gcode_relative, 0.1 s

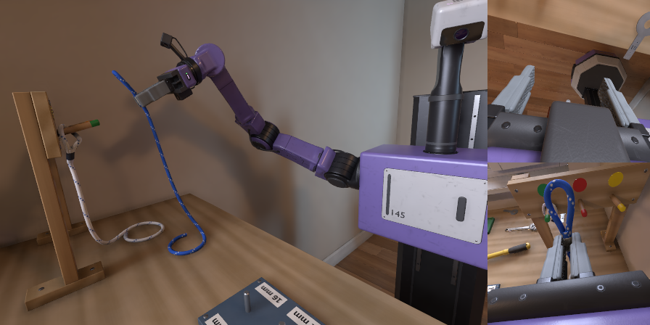R 618 -444 328, 89 -7 -44, -5 -100 6, 12. L 443 364 155, 0 0 -100, 0 -100 0, 94. Base. Camera 805 132 284, -62 -75 -21, -76 65 -8

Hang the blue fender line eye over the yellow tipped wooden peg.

T1 G91 G1 X5.1 Y-16.0 Z-13.6 A1.1 B-1.7 C-2.1 S0.0
